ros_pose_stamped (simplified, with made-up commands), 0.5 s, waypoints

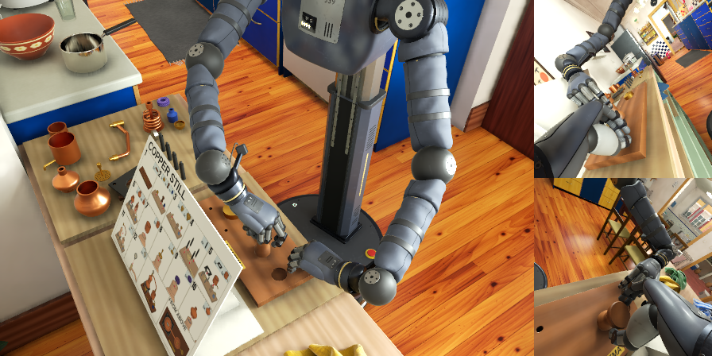R 509 164 896, -1 0 -100, -33 95 0, 50, tips 15 14 124, 23 79 125, 6 79 125, -10 40 66, -22 39 59. L 478 266 844, 1 -50 -87, 0 87 -50, 0, tips 16 -41 125, 21 -56 125, 4 -56 126, -12 -57 122, -27 -59 109. Base. Camera 1017 637 1758, -53 -48 -70, -67 74 0
right_pose: {position: {x: 0.5088, y: 0.1642, z: 0.8959}, orientation: {x: 0.166, y: -0.986, z: -0.001, w: 0.005}}
right_gripper: {position: 0.0501}
right_thumb: {thumb_x: 0.0150, thumb_y: 0.0139, thumb_z: 0.1242}
right_index: {index_x: 0.0234, index_y: 0.0790, index_z: 0.1252}
right_middle: {middle_x: 0.0061, middle_y: 0.0792, middle_z: 0.1253}
right_ring: {ring_x: -0.0099, ring_y: 0.0401, ring_z: 0.0659}
right_little: {little_x: -0.0216, little_y: 0.0393, little_z: 0.0593}
left_pose: {position: {x: 0.4778, y: 0.2658, z: 0.8438}, orientation: {x: -0.002, y: 0.966, z: -0.259, w: 0.004}}
left_gripper: {position: 0.0002}
left_thumb: {thumb_x: 0.0156, thumb_y: -0.0411, thumb_z: 0.1245}
left_index: {index_x: 0.0210, index_y: -0.0565, index_z: 0.1250}
left_middle: {middle_x: 0.0041, middle_y: -0.0561, middle_z: 0.1256}
left_ring: {ring_x: -0.0125, ring_y: -0.0570, ring_z: 0.1218}
left_little: {little_x: -0.0272, little_y: -0.0588, little_z: 0.1091}
base: {forward: 0.0000, left: 0.0000, turn_left: 0.000}

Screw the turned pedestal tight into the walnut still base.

right_pose: {position: {x: 0.5111, y: 0.1644, z: 0.8940}, orientation: {x: 0.188, y: -0.982, z: 0.001, w: 0.004}}
right_gripper: {position: 0.0441}
right_thumb: {thumb_x: 0.0151, thumb_y: 0.0179, thumb_z: 0.1243}
right_index: {index_x: 0.0235, index_y: 0.0755, index_z: 0.1252}
right_middle: {middle_x: 0.0061, middle_y: 0.0752, middle_z: 0.1253}
right_ring: {ring_x: -0.0099, ring_y: 0.0402, ring_z: 0.0651}
right_little: {little_x: -0.0214, little_y: 0.0393, little_z: 0.0589}
left_pose: {position: {x: 0.4763, y: 0.2644, z: 0.8306}, orientation: {x: -0.006, y: 0.966, z: -0.257, w: 0.000}}
left_gripper: {position: 0.0297}
left_thumb: {thumb_x: 0.0126, thumb_y: -0.0115, thumb_z: 0.1264}
left_middle: {middle_x: 0.0041, middle_y: -0.0560, middle_z: 0.1257}
left_ring: {ring_x: -0.0125, ring_y: -0.0574, ring_z: 0.1219}
left_little: {little_x: -0.0271, little_y: -0.0587, little_z: 0.1091}
base: {forward: 0.0000, left: 0.0000, turn_left: -0.001}
